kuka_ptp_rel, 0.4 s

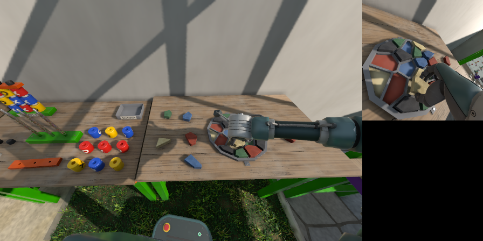R joints 105 49 -123 123 53 -86 124, 484 -201 54, -1 0 -100, 72 -69 0, 35, tips 15 22 124, 23 73 125, 6 72 125, -10 43 55, -22 42 51. Torso joints 612. Base. Camera 131 8 552, 66 10 -74, 15 -99 0

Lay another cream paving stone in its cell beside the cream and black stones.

PTP_REL {A1 -1.86, A2 -0.52, A3 -0.39, A4 -0.72, A5 -1.68, A6 0.62, A7 0.98}
GRIP(20.3)
SET_thumb({thumb_x -0.2, thumb_y -3.0, thumb_z 1.5})
SET_index({index_x 0.5, index_y 2.0, index_z 1.0})
SET_middle({middle_x -0.5, middle_y 1.5, middle_z 0.0})
